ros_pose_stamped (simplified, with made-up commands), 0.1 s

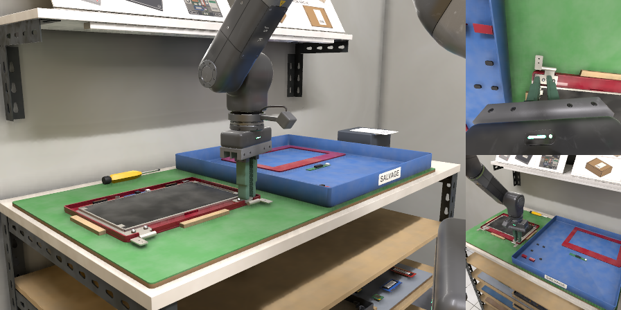R 505 -226 828, 0 0 -100, 15 99 0, 13. Base. Camera 179 532 1064, 42 -89 -20, -91 -42 0
pose: {position: {x: 0.5052, y: -0.2257, z: 0.8279}, orientation: {x: -0.075, y: -0.997, z: 0.000, w: 0.000}}
gripper: {position: 0.0127}
base: {forward: 0.0000, left: 0.0000, turn_left: 0.000}

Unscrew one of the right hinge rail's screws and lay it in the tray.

pose: {position: {x: 0.5047, y: -0.2257, z: 0.8271}, orientation: {x: -0.075, y: -0.997, z: 0.000, w: 0.000}}
gripper: {position: 0.0000}
base: {forward: 0.0000, left: -0.0001, turn_left: 0.000}
